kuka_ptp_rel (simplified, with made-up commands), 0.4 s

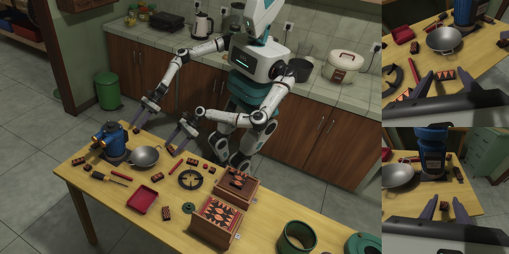R joints 72 24 -92 60 -138 33 51, 760 -149 58, 75 16 -64, 20 -98 0, 47. L joints 62 22 -84 81 -158 63 74, 660 92 29, 71 0 -71, 0 -100 0, 78. Torso joints 356. Base. Camera 1192 968 1056, -46 -61 -65, -83 55 7

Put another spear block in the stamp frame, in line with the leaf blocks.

L: PTP_REL {A1 -0.08, A2 -0.04, A3 -0.04, A4 -0.15, A5 -0.10, A6 -0.13, A7 0.04}
L: GRIP(37.8)
